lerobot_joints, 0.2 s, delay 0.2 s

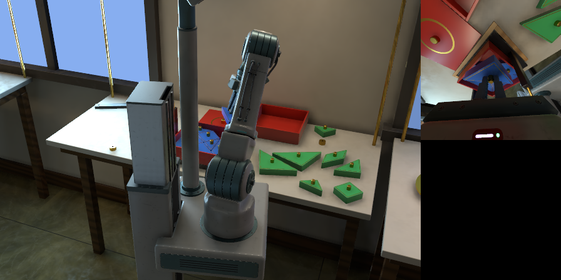R joints -75 39 19 80 8 74 -124, 14 542 168, -32 -21 -92, 54 -84 0, 13. Torso joints 419. Base. Camera 145 -1023 939, -12 86 -50, 99 14 0
{"j1.pos": -75.3, "j2.pos": 39.1, "j3.pos": 19.1, "j4.pos": 80.4, "j5.pos": 7.6, "j6.pos": 74.3, "j7.pos": -123.8, "grip.pos": 12, "t1.pos": 419.3, "forward.pos": 0.0, "left.pos": 0.0, "turn_left.pos": 0.0}

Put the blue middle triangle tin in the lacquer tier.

{"j1.pos": -77.5, "j2.pos": 42.7, "j3.pos": 19.8, "j4.pos": 81.8, "j5.pos": 3.8, "j6.pos": 72.6, "j7.pos": -132.7, "grip.pos": 0, "t1.pos": 419.0, "forward.pos": 0.0, "left.pos": 0.0, "turn_left.pos": 0.0}
